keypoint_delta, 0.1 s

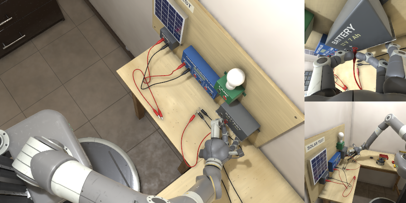R 272 1257 301, 31 39 87, 42 76 -49, 3, tips 0 -15 158, 30 94 176, 0 11 161, -30 94 176. Base. Camera 1388, 0 95 30, 100 0 0

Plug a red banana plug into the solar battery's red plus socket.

R507499505502504498498497502t500515490i500500500m500475481r500501500 B500500500
